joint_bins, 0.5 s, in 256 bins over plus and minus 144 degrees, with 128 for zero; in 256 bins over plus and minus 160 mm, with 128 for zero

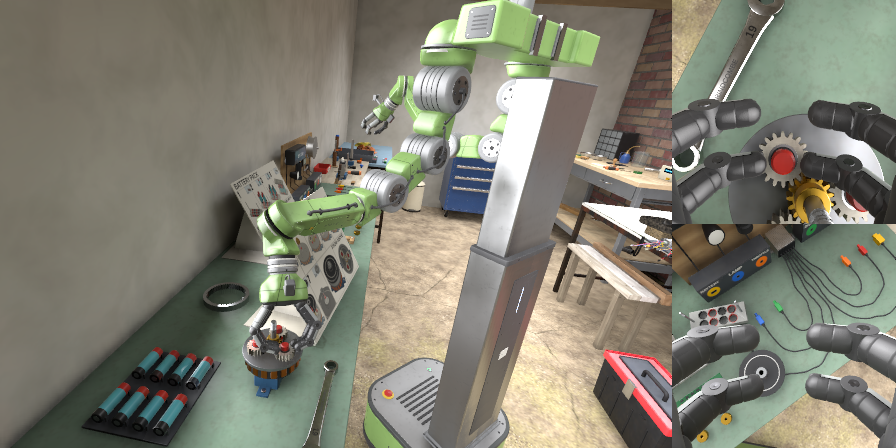R joints -11 11 61 65 138 121 -132, 665 -80 399, 61 11 -78, 19 -98 1, 27, tips 18 -21 131, 18 21 130, -18 21 131, -18 -22 131. L joints 95 10 39 43 124 93 -50, -81 729 89, -49 19 -85, 35 94 0, 27, tips 19 21 131, 18 -21 130, -18 -19 129, -18 19 129. Torso joints 819. Base. Camera -547 990 564, 74 -57 -36, -58 -81 8

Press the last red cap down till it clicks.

128 128 128 128 128 128 128 54 128 128 128 128 128 128 128 128 128 128 128 128 128 128 129 128 128 129 127 55 128 128 128 128 128 128 128 128 128 128 128 129 128 128 128 128
